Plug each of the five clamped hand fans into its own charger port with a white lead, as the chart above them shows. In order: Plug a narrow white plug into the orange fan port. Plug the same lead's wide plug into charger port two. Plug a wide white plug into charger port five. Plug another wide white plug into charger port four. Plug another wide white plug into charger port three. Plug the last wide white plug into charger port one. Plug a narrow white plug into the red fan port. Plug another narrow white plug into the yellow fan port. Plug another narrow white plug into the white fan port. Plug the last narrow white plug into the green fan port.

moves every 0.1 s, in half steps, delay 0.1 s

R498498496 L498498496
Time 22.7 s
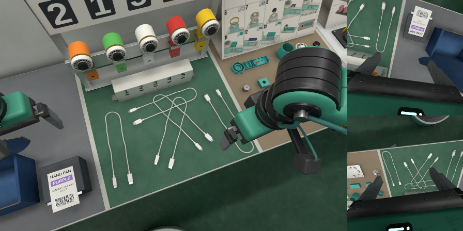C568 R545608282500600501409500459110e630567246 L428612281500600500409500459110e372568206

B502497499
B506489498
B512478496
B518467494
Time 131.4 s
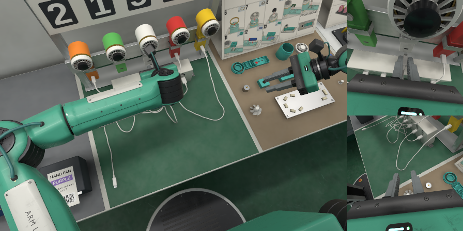C568 R578643334424564500500500600027e689613271 L487654356473564572594500535011e421607271

L496496506511498504500
L496498506511498504500
L495498507
L495496507
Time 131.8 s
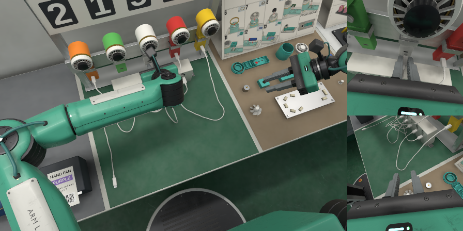C568 R578643334424564500500500600027e689612271 L486654359470558576593500536011e422607272

L495496507
L494498510
L492498515
L490498520
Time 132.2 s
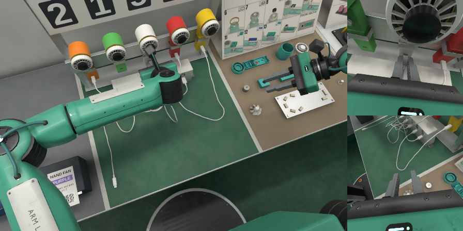C568 R578642334424564500500500600027e689612271 L486654360470559575593501536011e423607272

L490498520
L495498512
L497498504
L498498496
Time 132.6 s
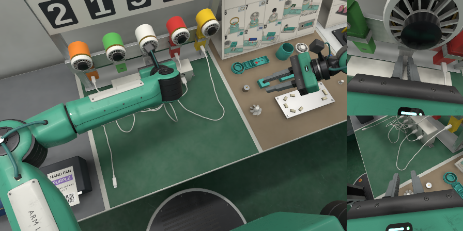C568 R578643334424564500500500600027e689612271 L486654361470559575593501536011e423607272

L499498494
hold
hold
hold
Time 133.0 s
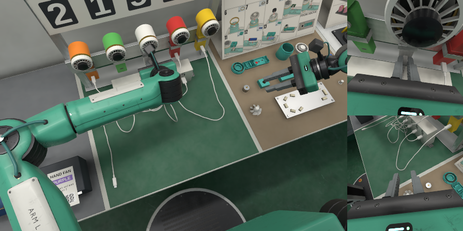C568 R578643334424564500500500600027e689612271 L486654361471558576593500536011e422608272

L500498496500498500512
hold
L500498496500500500500
hold
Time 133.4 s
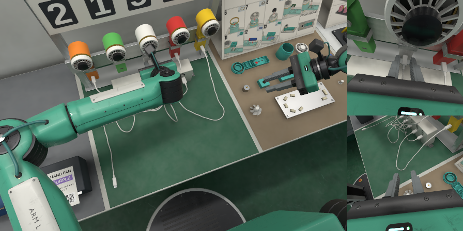C568 R578643334424564500500500600027e689612271 L486654360470558576593500537023e423608272

L499496494
L506486475500504500500
L510476453499510498500e481480485
L508478443496520497500
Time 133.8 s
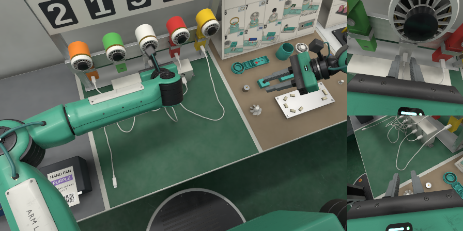C568 R578643334424564500500500600027e689612271 L487651355473558577594500533023e420605270

L501484444493530499500
L494490452493536499500
L493496459493538499500
R499498498 L491498462493538499500
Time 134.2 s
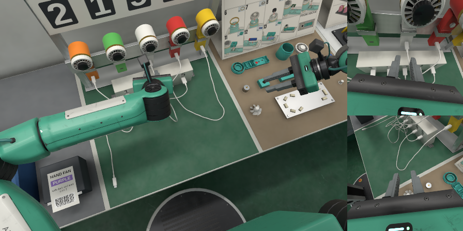C568 R578643334424564500500500600027e689613271 L487649346490561578599501512023e411603263

L489498463493538499500e450490444
L487498464493538499500e455486444
L486498462493538499500e459488444
L486500462493538499500
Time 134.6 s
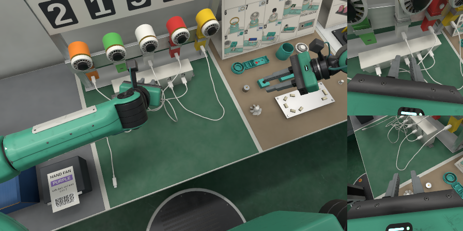C568 R578642334424564500500500600027e689612271 L484649337515566573598500479023e398601247

L487502464494538501500
L485502465495536503500
L484502463495536503500
L486500462496538500500e478484455
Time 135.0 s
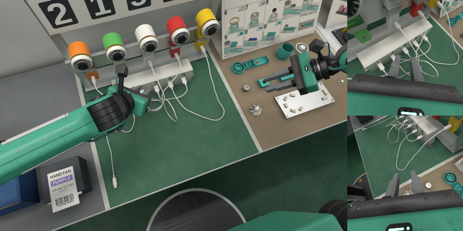C568 R578643334424564500500500600027e689612271 L481650329534569564588501453023e391599236

L484500463496538502500
L484500463496538502500
L486502462496540502500
L486502462497540504500
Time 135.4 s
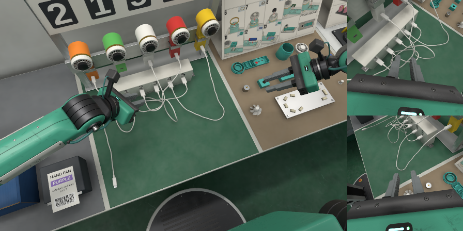C568 R578643334424564500500500600027e689612271 L478650322549571549571500429023e387598227

L486502462497538504500
L485500461498538501500
L485502461498538501500
L485502461499538503500
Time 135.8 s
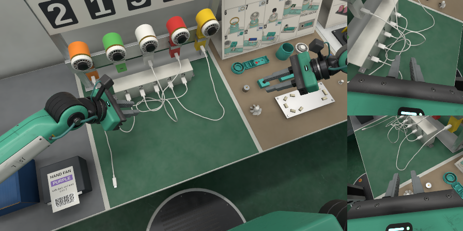C568 R578643334424564500500500600027e689612271 L475651315559573535551500414023e385603223

L486500462501540502500
L484500463500540500500
L483502461500538500500
L485502461500538500500e501508502
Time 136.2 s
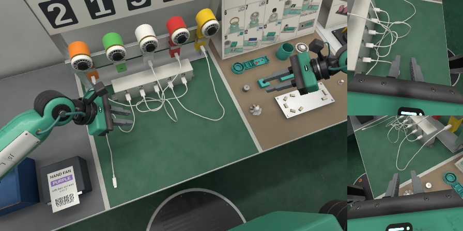C568 R578643334424564500500500600027e689612271 L472651307566574516523500403023e384608221

L485500461500538500500e503502505
L483500461500538500500
L483502461499538498500
L483502461499538498500
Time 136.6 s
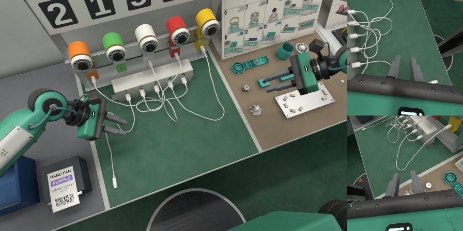C568 R578643334424565500500500600027e689613271 L468652298568574497494501400023e384609220

L483502461499538498500
L483500461499538498500
L482500462499538498500
L483500461498538496500
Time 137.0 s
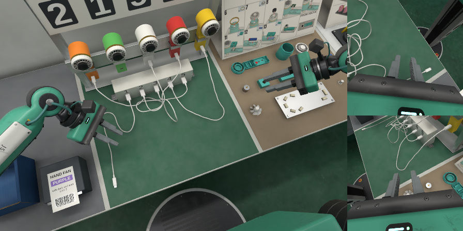C568 R578642334424565500500500600027e689613271 L465652290565573477466500406023e384611221

L483502461496538497500e505502515
L482504464496538497500e505500515
L482506464498538496500e505502515
L484510463496538497500
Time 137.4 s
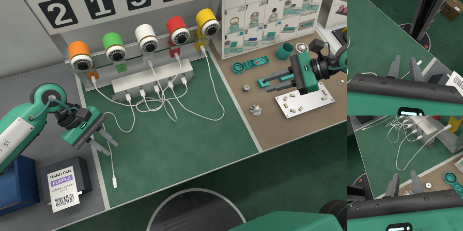C568 R578642334424564500500500600027e689612271 L461653282557570458440500420023e385612223

L485514465496538497500
L484518468496538497500
L484522472496536497500
L489528477496536497500
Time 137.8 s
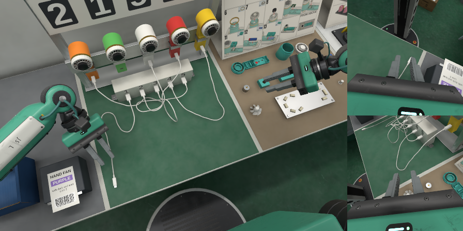C568 R578643334424565500500500600027e689612271 L457658275542568439418500443023e387615228

L490534480495538498500e514508533
Re498500505 L493538486495536498500e519500540
L495536494497530499500e518494536
L498524496499518498500e511492523
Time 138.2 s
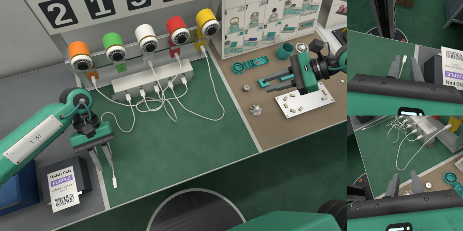C568 R578642334424564500500500600027e689613271 L456665272527565429407500464023e389616233

L498508496e504498509
Le501500502
L499498498501500502500
hold
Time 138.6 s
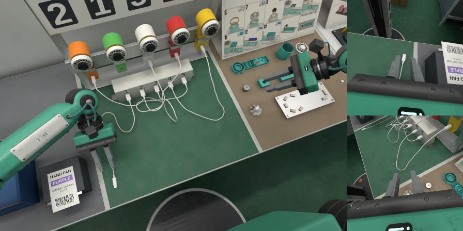C568 R578642334424564500500500600027e689613271 L455667272524564427405500469023e390615236

L499502498
L498518496500504500500e504496509
L498534496499508498500e512496521
Re498494505 L499524498499506498500e511496517
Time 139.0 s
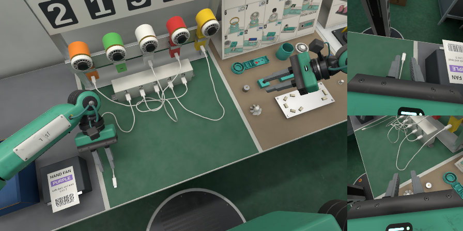C568 R578642334424564500500500600027e689612271 L455671272521564426404500472023e391614238

L499508498500502500500
hold
hold
L506512479500502500500
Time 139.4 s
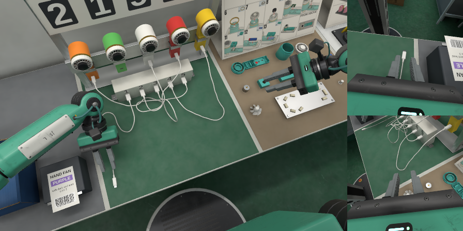C568 R578642334424564500500500600027e689612271 L455672272521564426404500473023e392614239

L511526463
L509532464503502501500
L506530471503502501500
L504528480
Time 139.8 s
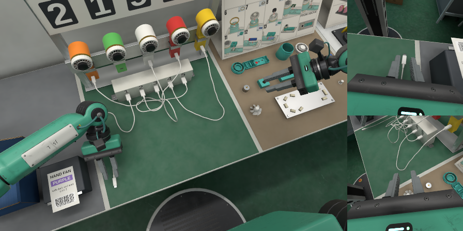C568 R578642334424564500500500600027e689612271 L457678266519565426403500475023e391616237

L504526489
L501522493
L500514496
L500506496
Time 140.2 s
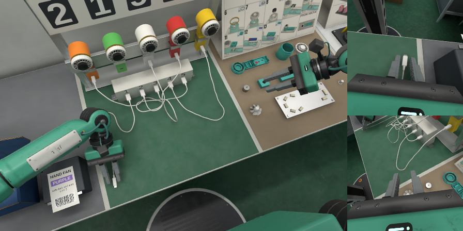C568 R578643334424565500500500600027e689612271 L458684264519565426403500475023e391620236

hold
hold
L499498498500500500477
hold
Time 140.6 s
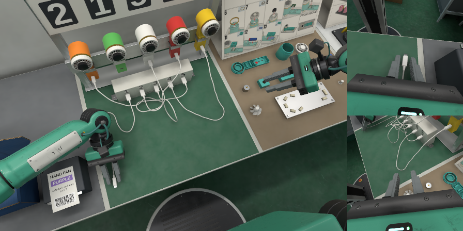C568 R578643334424564500500500600027e689612271 L458684263519565426403500475015e391620236

hold
hold
L499496498
L499480498500498500500
L500460500502494499500e493476490
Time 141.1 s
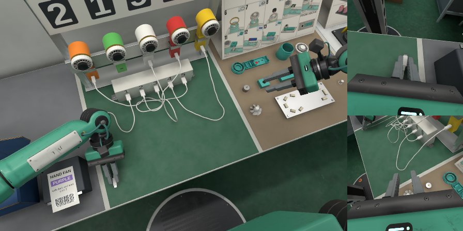C568 R578643334424564500500500600027e689612271 L458683263519565426403500475011e390619235

L502448499503484501500
L502448499503476501500
L499468498503484501500
L498490496500494500500
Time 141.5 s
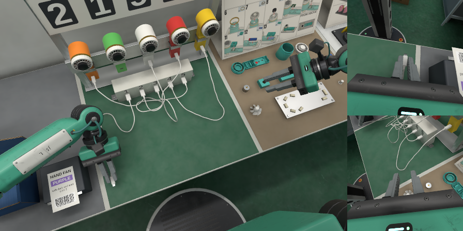C568 R578643334424564500500500600027e689612271 L458674264527566430407500464011e388615231

hold
hold
hold
hold
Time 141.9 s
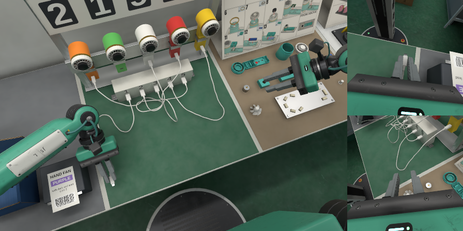C568 R578643334424565500500500600027e689612271 L458672264528566430408500462011e387614230

hold
L502500499
hold
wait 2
L500484500503484501500
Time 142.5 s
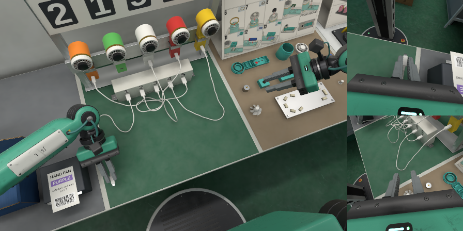C568 R578643334424564500500500600027e689612271 L458673264528566430408500462011e388614230

L503468505505468502500
L502464508506462504500
Re499500503 L503466512506462504500e486480462
L504470518506462504500
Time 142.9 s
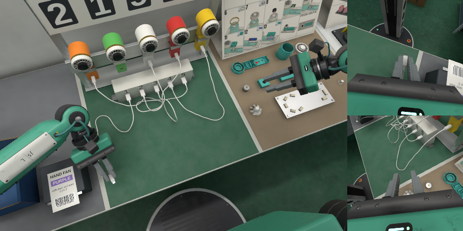C568 R578642334424564500500500600027e689612271 L459667265540569439417499445011e385612223

L505474520504462503500
L505476524504462503500
L506478526504464505500
L507484528503464505500
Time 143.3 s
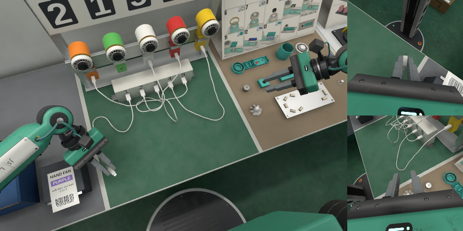C568 R578642334424565500500500600027e689612271 L460661271555572457439500421011e382609214

L507488532502462504500
L505488533504462503500e497492484
L505490533504462503500e497490486
L507494532502462504500e499488489
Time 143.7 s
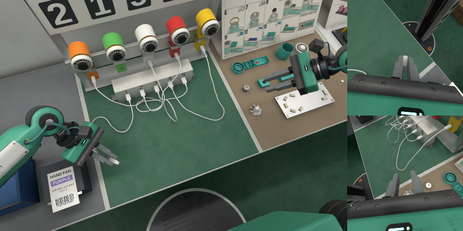C568 R578642334424564500500500600027e689612271 L461658278562574476464500407011e381607211

Re498502505 L507496532502462504500e498494492
L506492535502462504500
L505492533501462502500
L505494533501462502500
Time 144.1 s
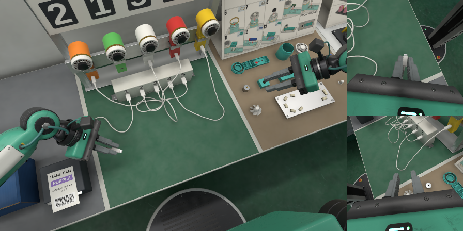C568 R578642334424564500500500600027e689612271 L463657285564576492488500401011e381606209

L506494535501462502500
L506494535501462502500
L505494533500462500500
L505494533500462500500e501486502
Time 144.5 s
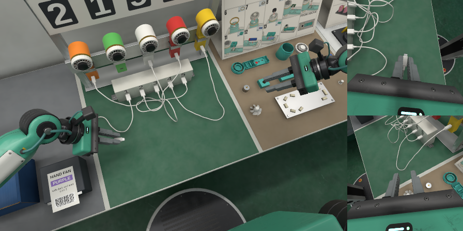C568 R578643334424565500500500600027e689612271 L464656294563577513521500402011e381605208

L505494533500462500500e504480507
L506492535502462499500
L503492534502462499500
L502494532502462499500
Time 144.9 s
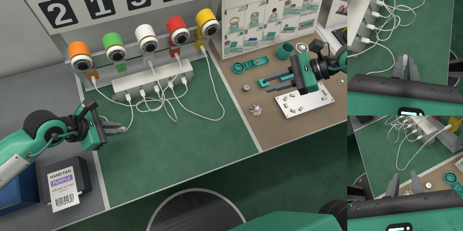C568 R578643334424565500500500600027e689612271 L465655302557576531549499413011e382601210

L503492534502462499500
L505494533502462499500
L503492534502462499500
L503492534502462499500
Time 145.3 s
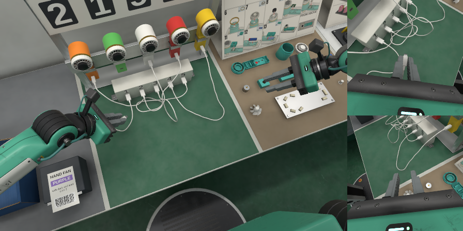C568 R578642334424565500500500600027e689612271 L466654310546576547572500430011e383596214

L502492532504462498500e513478531
L502494532504462498500e515482535
L502492532504460498500e515490539
L502494532505460497500e516498541
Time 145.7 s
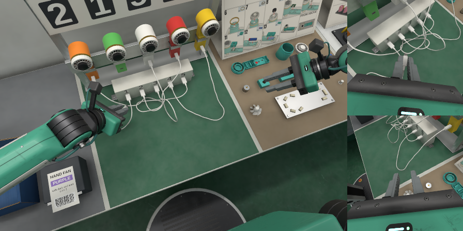C568 R578643334424565500500500600027e689612271 L467652318532574559588500453011e386592221

L502494532506462499500
L501494530506462499500
L501494530506462499500
L500496531506462499500
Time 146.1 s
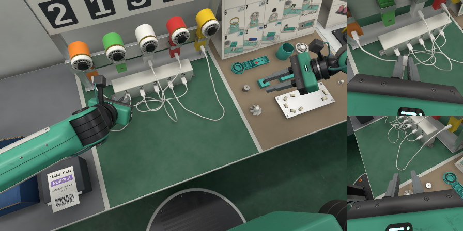C568 R578643334424565500500500600027e689613271 L467652325516571568597500477011e389593229

L498496532506462499500
L498496532506462499500e535496558
L498498532505462502500e539496561
L496500533505464502500e537504558
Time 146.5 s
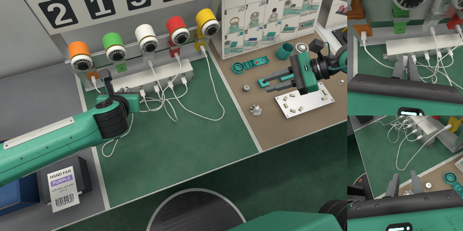C568 R578642334424565500500500600027e689613271 L467651332496568573600499506011e395594240

L494504534505468502500e537506553
L490504538505476502500
L488510539503482501500
L486510536503490501500
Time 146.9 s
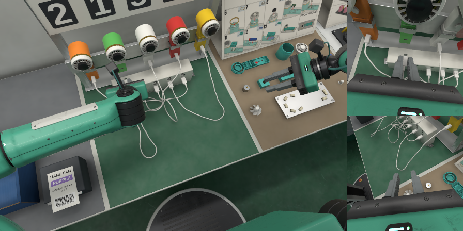C568 R578643334424564500500500600027e689612271 L466652341478565572596500530011e403595252

L489508528503496501500
L493504512
hold
L499498498
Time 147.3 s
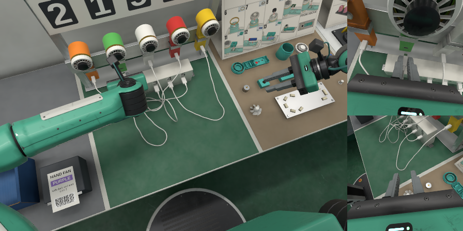C568 R578643334424565500500500600027e689612271 L464654347474564572594500534011e405597255

L499498498
L497498499
L495496507500498500500
L490494516
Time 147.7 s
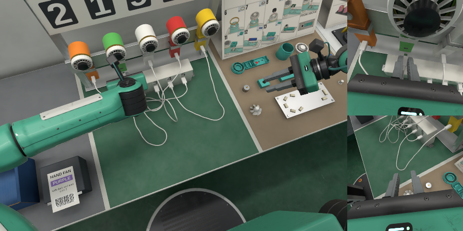C568 R578643334424564500500500600027e689612271 L464654348473564572594500535011e405597255

L491496513500498500500e508494507
L493498508
L496498506
L495498509
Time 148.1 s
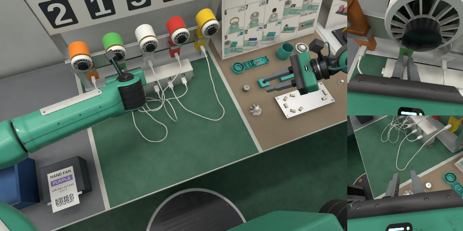C568 R578643334424564500500500600027e689612271 L462654351473565571593500536011e406596256

L492498515
L490498520
L491498518
hold
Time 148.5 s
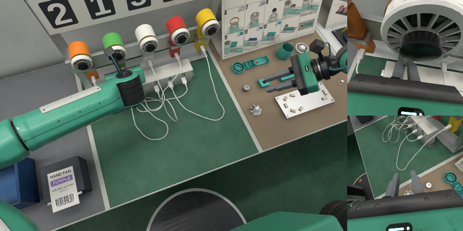C568 R578642334424564500500500600027e689612271 L462654353473566570593500536011e407596257

L496498502
L499498494
hold
hold
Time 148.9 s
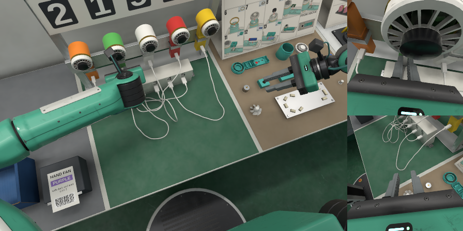C568 R578643335424565500500500600027e689612271 L462654353473565571593500536011e406597256

hold
hold
L500498496500500500512
hold
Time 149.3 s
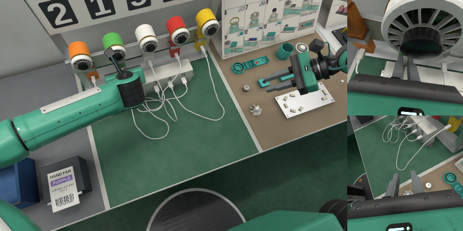C568 R578643334424564500500500600027e689612271 L462654353473564571593500536011e406597256

hold
hold
L499496494500500500504
L506488479
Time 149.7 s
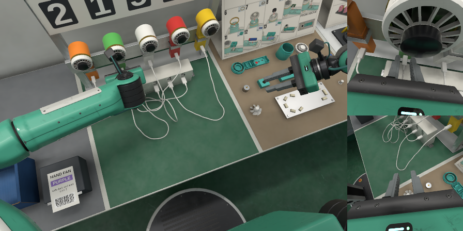C568 R578643334424564500500500600027e689612271 L462654352473565571593500536027e406597256

L514478460502500499500
L526470443504500500500e495480489
L536464431505500502500e501474493
L544462430506500504500e504476498
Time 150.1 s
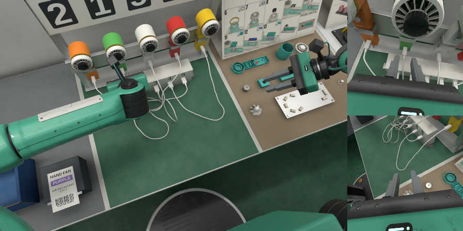C568 R578642334424564500500500600027e689612271 L466649343473563573593499535027e405594254

L548464430506500504500e512478507
L553466432506500504500e521478516
L555466431505500502500e525476519
L554464433505500502500e531476523
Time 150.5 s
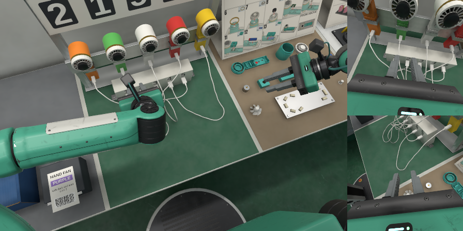C568 R578643334424564500500500600027e689612271 L478641328472559576594500535027e407589255

L554466433508500503500e537472526
L550470438506500504500
L543472446505500502500
L533478457
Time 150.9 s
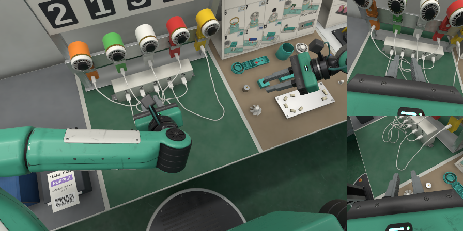C568 R578643334424564500500500600027e689612271 L490633313471554579594500535027e417582261

L523484469
L514490482
hold
hold
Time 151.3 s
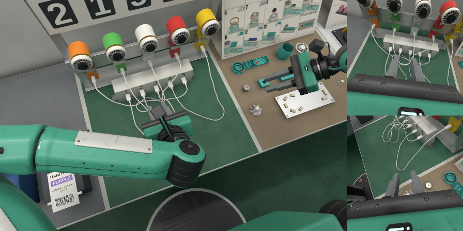C568 R578643334424564500500500600027e689612271 L494631309471553579594500535027e420580263

hold
hold
hold
hold
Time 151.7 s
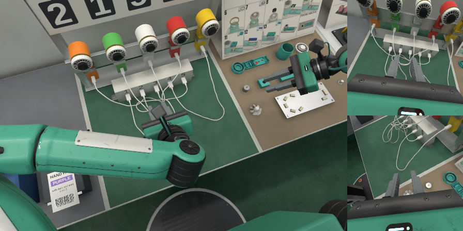C568 R578643334424564500500500600027e689612271 L494631309471554579594500535027e420580264

hold
hold
hold
